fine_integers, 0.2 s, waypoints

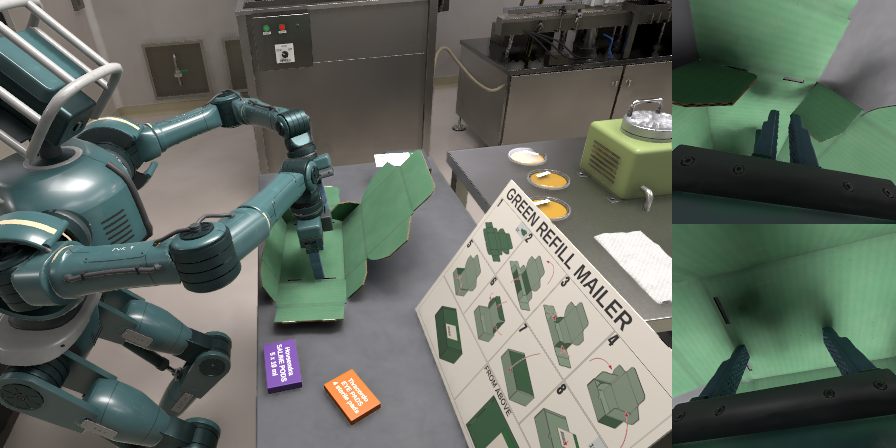R 504 -18 16, 11 0 -99, 2 100 0, 90. L 517 117 58, 23 -30 -93, 97 2 24, 14. Base. Camera 522 -849 648, 2 84 -55, 100 -6 -5
50413,-1805,1555,339,30337,-12,8965,51745,11659,5804,19639,19374,-613,1371,0,0,0

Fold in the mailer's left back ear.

50227,-1796,-426,200,30435,2,8983,50070,11584,5949,20461,19792,-1038,2400,3,-2,0
